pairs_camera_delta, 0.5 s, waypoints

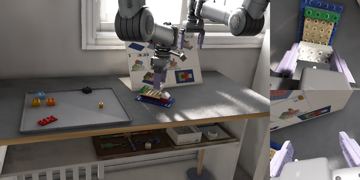R 276 -217 1311, -6 92 38, 95 -6 30, 94. L 108 -28 1156, -7 92 38, 40 -32 86, 62. Base. Camera 486, 6 -92 -38

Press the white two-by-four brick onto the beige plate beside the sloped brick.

R: position x=+0 y=-1 z=-1 | L: position x=+1 y=+21 z=+6 rotation rx=+0.0 ry=+0.1 rz=-0.2 grip=-10 | base forward=+0 left=+0 turn_left=+0.0
